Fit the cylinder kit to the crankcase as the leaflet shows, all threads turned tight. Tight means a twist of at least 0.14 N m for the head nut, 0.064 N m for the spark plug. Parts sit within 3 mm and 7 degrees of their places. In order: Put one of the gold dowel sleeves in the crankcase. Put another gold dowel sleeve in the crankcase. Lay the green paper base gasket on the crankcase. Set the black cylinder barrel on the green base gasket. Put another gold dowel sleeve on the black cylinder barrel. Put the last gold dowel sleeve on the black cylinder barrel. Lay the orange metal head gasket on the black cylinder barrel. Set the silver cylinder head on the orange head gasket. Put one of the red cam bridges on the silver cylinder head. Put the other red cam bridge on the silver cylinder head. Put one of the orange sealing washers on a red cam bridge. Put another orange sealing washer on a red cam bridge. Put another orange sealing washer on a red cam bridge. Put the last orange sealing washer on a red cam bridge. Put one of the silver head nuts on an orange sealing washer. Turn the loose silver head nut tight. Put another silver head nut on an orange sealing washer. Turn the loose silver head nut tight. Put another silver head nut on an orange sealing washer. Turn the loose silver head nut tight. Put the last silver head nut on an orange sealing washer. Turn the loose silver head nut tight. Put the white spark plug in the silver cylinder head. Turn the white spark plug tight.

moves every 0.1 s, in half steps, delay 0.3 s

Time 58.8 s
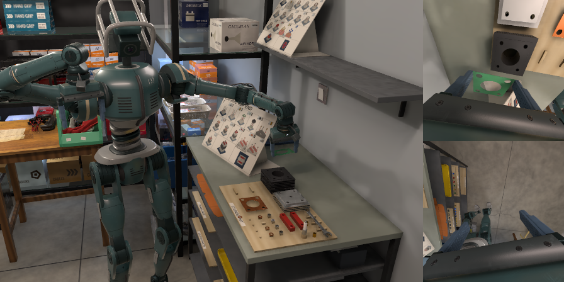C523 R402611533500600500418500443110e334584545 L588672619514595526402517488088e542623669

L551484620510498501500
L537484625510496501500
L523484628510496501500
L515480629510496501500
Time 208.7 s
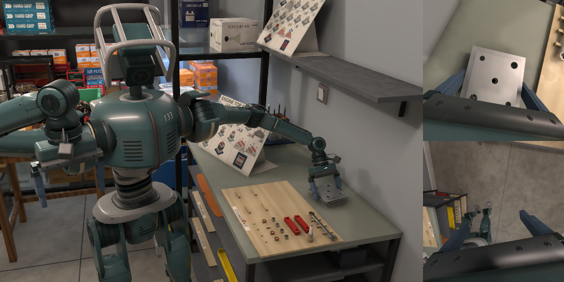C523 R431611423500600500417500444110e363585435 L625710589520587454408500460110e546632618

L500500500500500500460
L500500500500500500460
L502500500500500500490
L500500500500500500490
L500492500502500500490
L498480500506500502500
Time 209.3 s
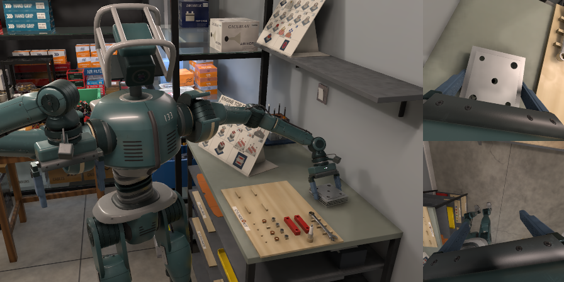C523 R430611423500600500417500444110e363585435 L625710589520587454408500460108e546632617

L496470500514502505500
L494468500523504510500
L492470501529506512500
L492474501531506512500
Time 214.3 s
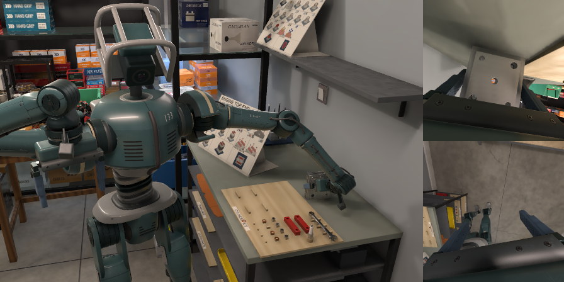C523 R431611423500600500417500444110e363585435 L614699595485550585401500483108e571624574

hold
hold
hold
hold
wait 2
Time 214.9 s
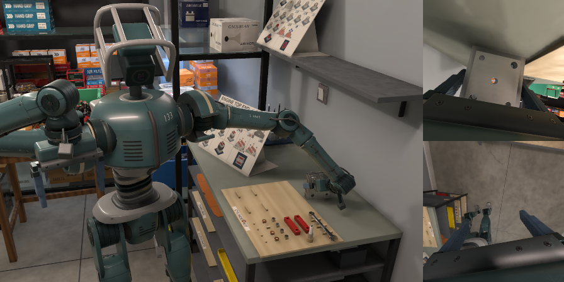C523 R431611423500600500417500444110e363585435 L614699595485550585401500483110e571624574

L500490500
L500480500
L500476502
L500476500
L500474500
L500474500
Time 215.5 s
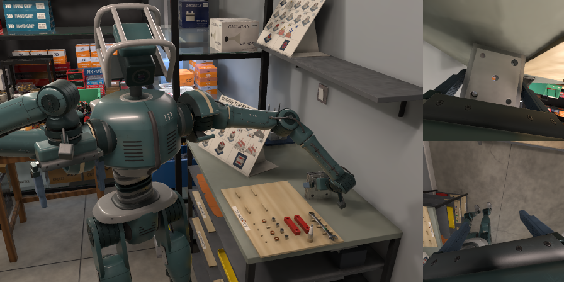C523 R431611423500600500417500444110e363585435 L614696595485550585401500483110e571622576

L500476502
L498476500
L500476500
L500474502
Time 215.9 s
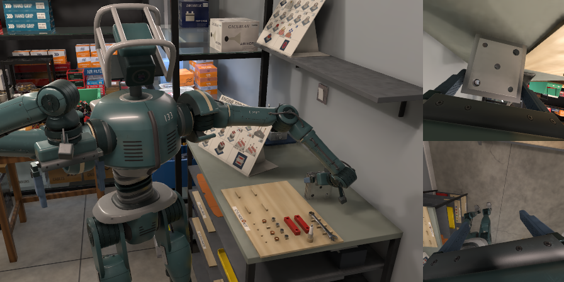C523 R431611423500600500417500444110e363585435 L614691595485550585401500483110e571619579

L500476500
L500476500
L500472500
L500472500
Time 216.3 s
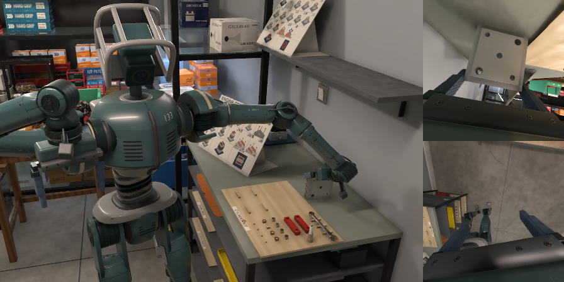C523 R431611423500600500417500444110e363585435 L614686595485550585401500483110e570617582

L500476502496500500500
L498482502490500499500
L500490502480500497500
L500498500472498494500
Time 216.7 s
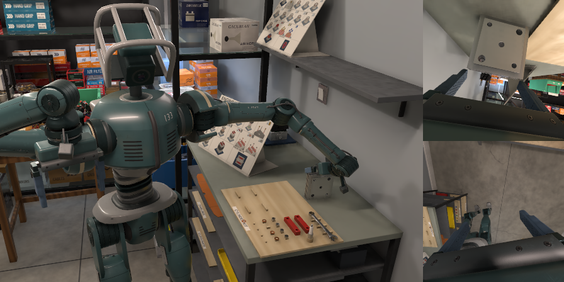C523 R431611423500600500417500444110e363585435 L614680595485550585401500483110e569615586

L500502500466498494500
L500502498464500495500
L500502498464500495500
L500502500464500493500
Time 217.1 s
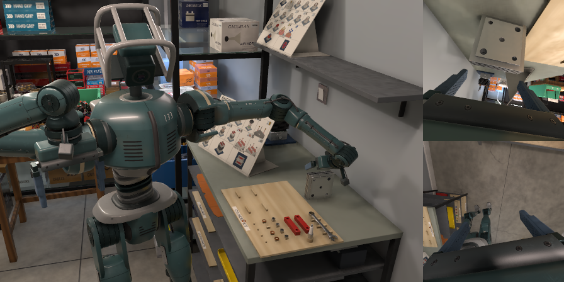C523 R431611423500600500417500444110e363585435 L614678595487564575402501482110e565614595

L500502500464500493500
L500500498462500493500
L500500496462498493500
L500502498464500493500e469516538
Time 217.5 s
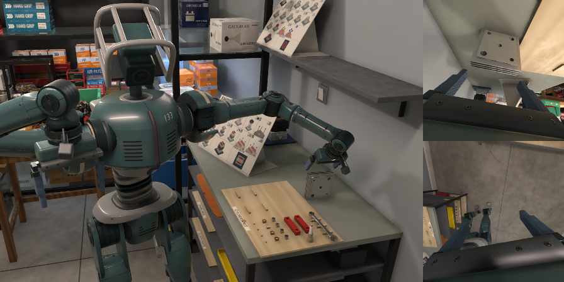C523 R431611423500600501417500444110e363585435 L614678594490583556402500482110e559614606

L500502498464500493500
L500502498464500495500
L502500498462500495500
L502500496462500493500e468524528
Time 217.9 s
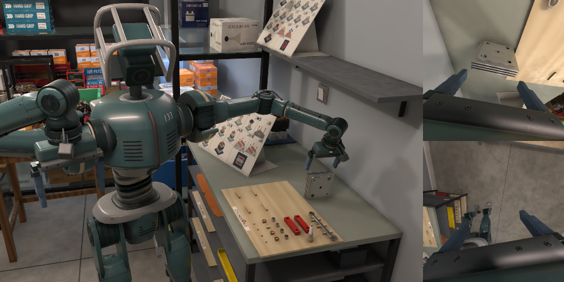C523 R431611423500600501417500444110e363585435 L614679594495595531402501482110e552617614

L500500498464500493500
L500500496464500493500
L500500498464500493500
L502500498462500493500
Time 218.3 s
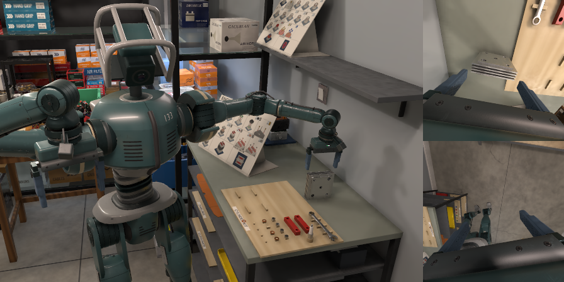C523 R431611423500600500417500444110e362585435 L615679593499600504402500482110e546622620

L502500498462500493500
L500500498464500493500
L500500498464500493500
L500500498464500493500e482538503
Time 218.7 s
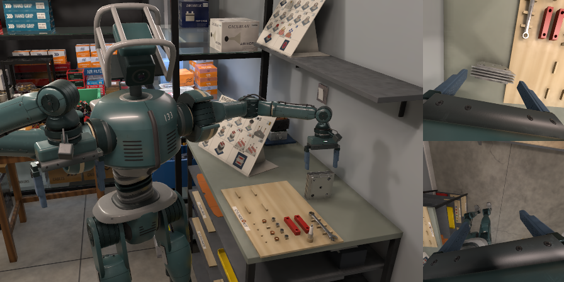C523 R431611423500600500417500444110e362585435 L615679593504597477402500482110e540627624

L502502500464500493500
L500502500464500493500
L500502500464500493500
L500504502466498494500
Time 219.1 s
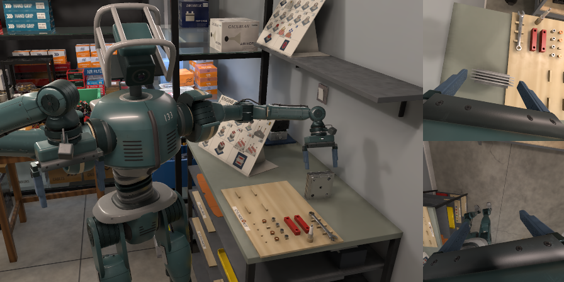C523 R430611423500600501417500444110e362585435 L615679592508589455402500482110e536632625

L500504502472500496500
L500504500480500497500
L500500500490500497500
L500500500
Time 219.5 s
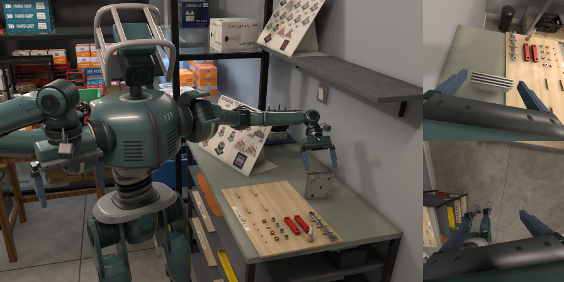C523 R431611423500600500417500444110e363585435 L615680593513572432402500482110e534640623

hold
hold
hold
hold
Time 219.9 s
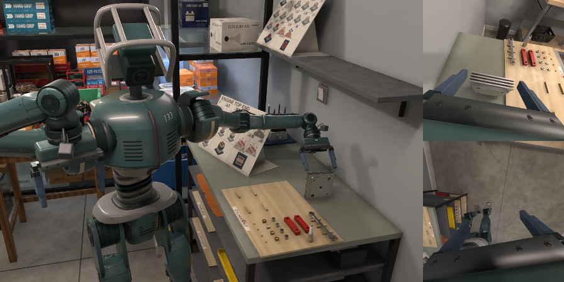C523 R431611423500600500417500444110e363585435 L615680592514567427402500482110e534641623

hold
L498504496
L498506494
L498506496
hold
L500500500500500502500
L500500500
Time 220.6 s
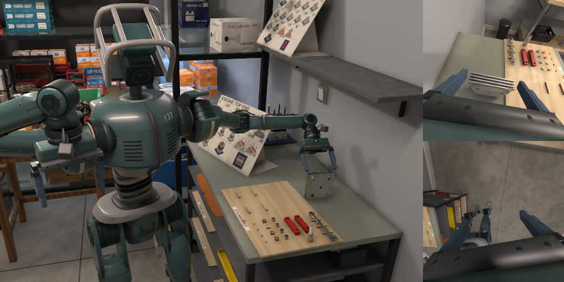C523 R431611423500600500417500444110e363585435 L615681592514567427402500482110e533642623

hold
hold
hold
L500502500
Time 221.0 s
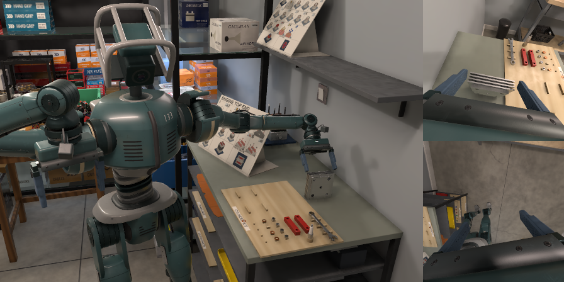C523 R431611423500600500417500444110e363585435 L614681592513567427402499482110e534642623

L500504500
L500506500
L500506500
L500508500
L500508500
L500508500
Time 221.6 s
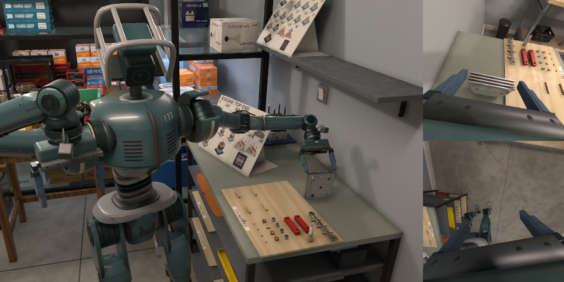C523 R431611423500600500417500444110e363585435 L614682591513567427402499482110e534642623

L500508500
L500508500
L500506500
L500506500
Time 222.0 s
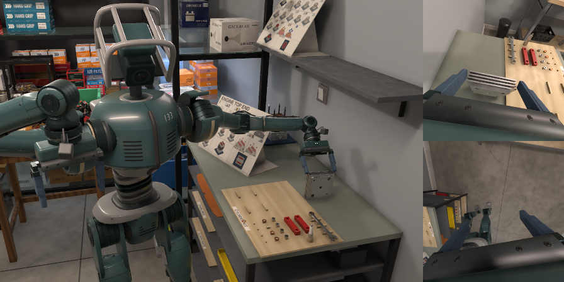C523 R431611423500600500417500444110e363585435 L614684591513567427402499482110e534643622

L500508500
L500510500
L500510500
L500510502
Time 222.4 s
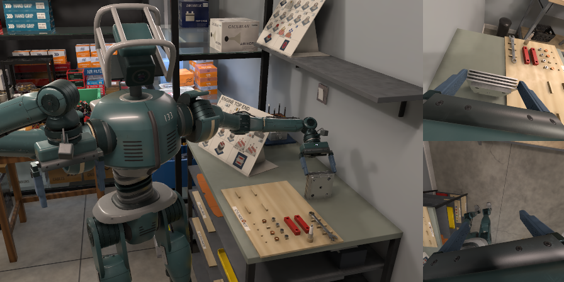C523 R431611423500600500417500444110e363585435 L614685591513567427402499482110e534643622

L500512502
L500512500
L500510498
L500510500
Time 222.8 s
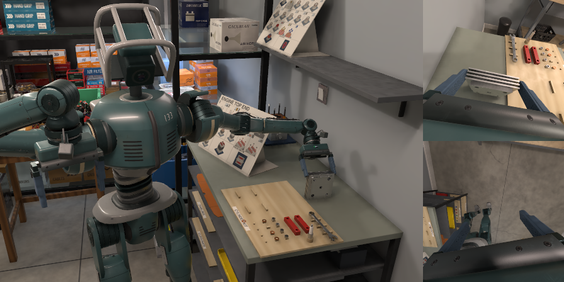C523 R431611423500600500417500444110e363585435 L614687592513567427402499482110e534644621

L500510500
L500510500
L500512500
L500512500
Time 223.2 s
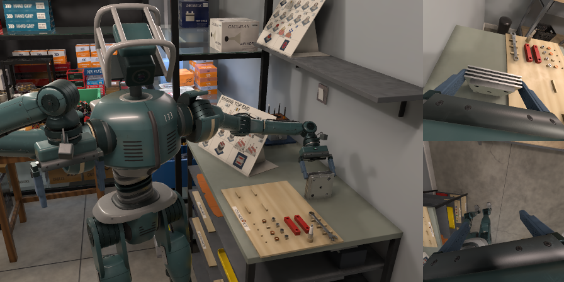C523 R431611423500600500417500444110e363585435 L614690591513567427402499482110e534645621

L500510500
L500510500
L500510500
L500510500
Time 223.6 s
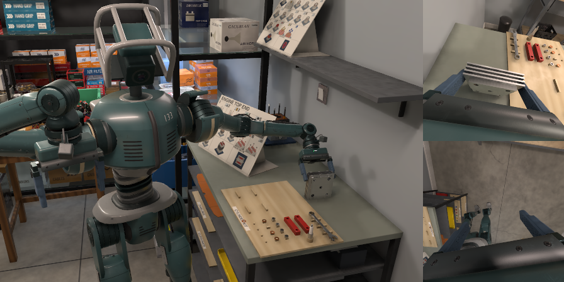C523 R431611423500600500417500444110e363585435 L614692591513567427402499482110e534645620

L500512500
L500512500
L500510500
L500510500
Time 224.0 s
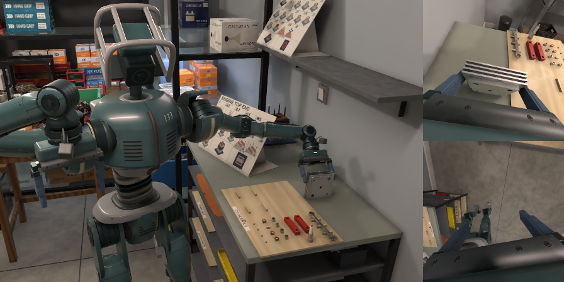C523 R431611423500600500417500444110e363585435 L614694591513567427402499482110e535646620

L500510500
L500510500
L500510500
L500512500
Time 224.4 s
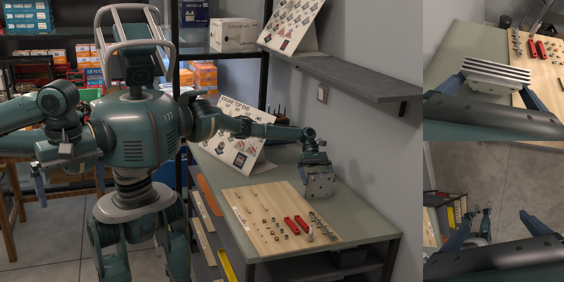C523 R431611423500600500417500444110e363585435 L614697591513567427402499482110e535647619

L502512500
L502508500
hold
hold
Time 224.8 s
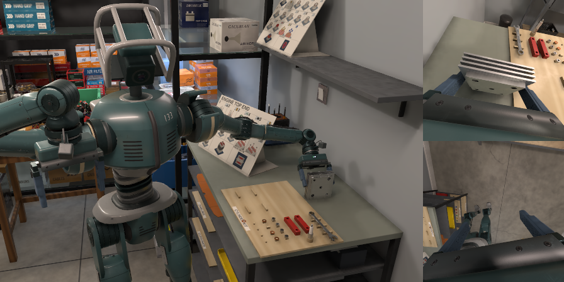C523 R431611423500600500417500444110e363585435 L614699591513567427402499482110e536648618

L500500500500498498460
L500500500500498498460
L498500500500500500460
L500500500500502500490
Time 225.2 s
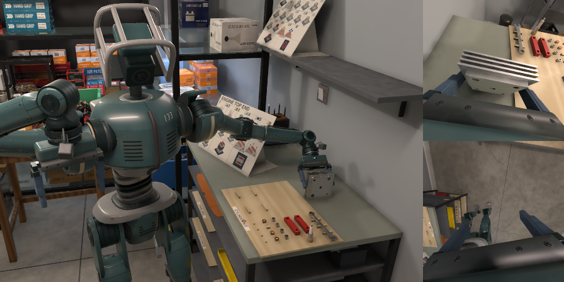C523 R431611423500600500417500444110e363585435 L615700591513567427402500482110e536648618

L500498500500500500490
L500482500500500500490
L500466502502500500500
L502460502510500501500
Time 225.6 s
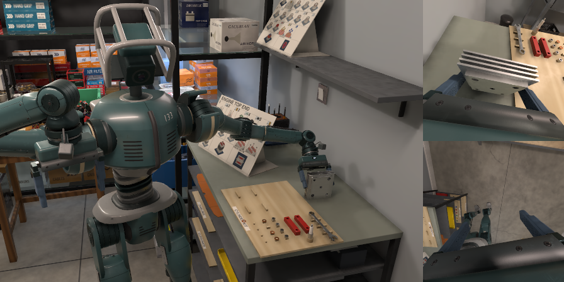C523 R431611423500600500417500444110e363585435 L615700591514567427402500482108e535648618

L501466508520500503500
L501472510528500506500
L501476514532498506500
L503474516534498506500
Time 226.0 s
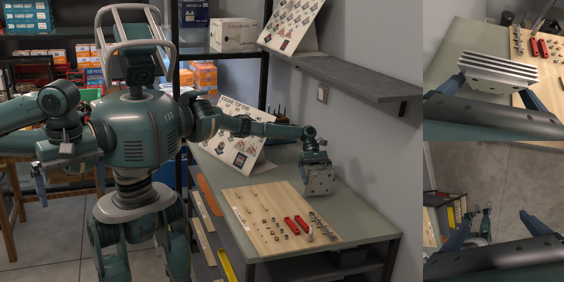C523 R431611423500600500417500444110e363585435 L615694592513573433402500481108e534644621

L501474518536498507500
L501472516536498507500
L503472518536498507500
L503468520536498507500
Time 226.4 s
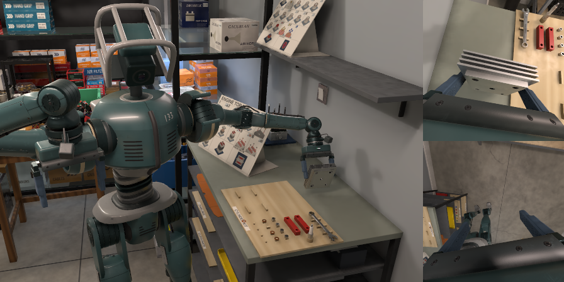C523 R431611423500600500417500444110e363585435 L615690596509589455402499480108e536635624

L502468522536498507500
L502466522535498509500
L502466522535498509500
L502464524535498509500
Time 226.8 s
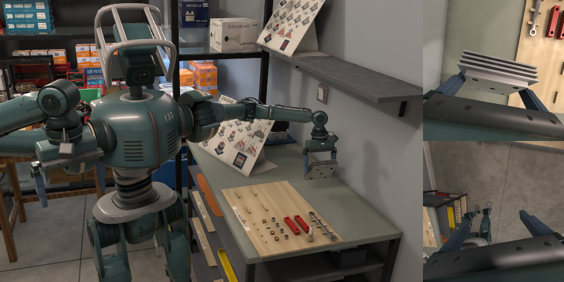C523 R431611423500600500417500444110e363585435 L616684600505598481402500478108e540626624

L502464526535498509500
L502460528535498509500
L502458530537498509500
L504452532537498509500
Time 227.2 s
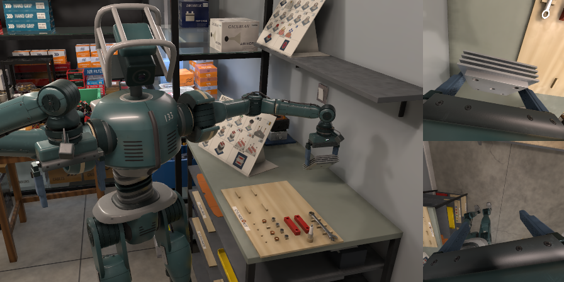C523 R431611423500600500417500444110e363585435 L617677606498600508403500476108e546620620

L505446536535498509500
L505444538535498509500
L505444538537498509500
L505444538537498509500
